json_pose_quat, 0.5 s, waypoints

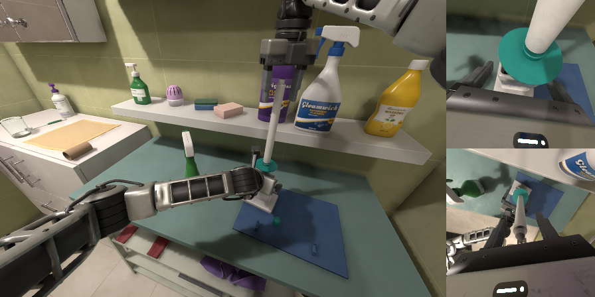R 549 -117 400, 1 0 -100, 20 -98 0, 62. L 549 -115 111, 67 -41 -61, -52 -85 0, 108. Base. Camera 129 5 513, 84 4 -55, 5 -100 0
{"right": {"position": [0.549, -0.117, 0.400], "rotation": [0.001, 0.995, 0.102, 0.003], "gripper": 0.062}, "left": {"position": [0.549, -0.115, 0.111], "rotation": [0.119, 0.865, -0.244, 0.423], "gripper": 0.108}, "base": [0.000, 0.000, 0.000]}

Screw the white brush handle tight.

{"right": {"position": [0.548, -0.118, 0.400], "rotation": [0.003, 0.995, 0.103, 0.001], "gripper": 0.015}, "left": {"rotation": [0.119, 0.864, -0.245, 0.423], "gripper": 0.071}, "base": [-0.001, 0.000, 0.000]}
